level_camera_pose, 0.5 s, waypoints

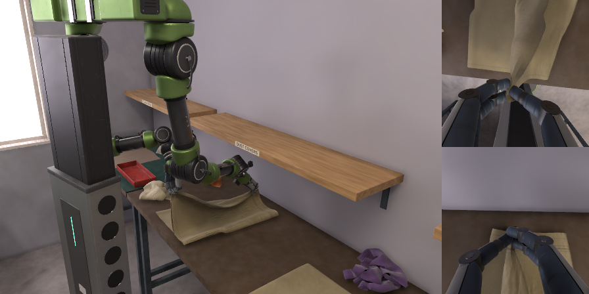R 162 736 1498, 59 74 33, 60 -12 -79, 0, tips 0 -12 143, 12 -5 144, -12 1 146. L -189 650 1288, 0 100 1, 57 0 -82, 0, tips 0 -2 142, 12 -16 145, -12 -17 145. Base. Camera 1607, 0 33 94, 100 0 0
R541684624559574533560488421000t500500500i500500500m500500500 L453662572500600501557500418000t500500500i500500500m500500500 B500500500

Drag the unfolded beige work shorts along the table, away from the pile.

R540687627562572533560484422000t500505498i500497498m500493497 L447668583506600493555491417000t500485490i500515494m500513495
